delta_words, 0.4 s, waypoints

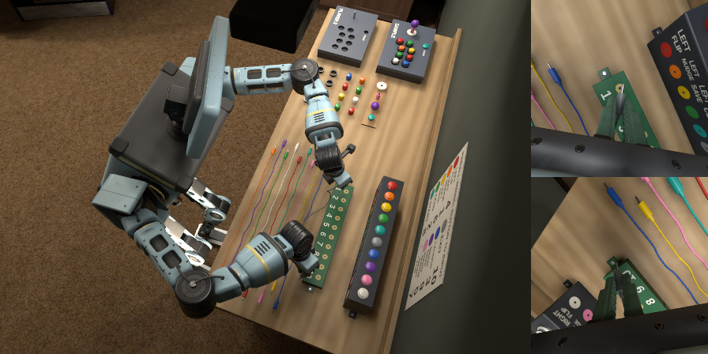R 110 1290 385, 15 97 -18, -64 23 73, 11. L 261 1295 704, 35 93 8, 49 -11 -87, 11. Base. Camera 1396, -1 87 49, 100 1 0

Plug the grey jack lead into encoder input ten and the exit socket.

R right 18 up 14 away 1 tipaway 11 cw 11 tipright 16 close 11 L left 8 up 9 near 80 tipnear 3 cw 19 tipright 1 close 11 B500500500
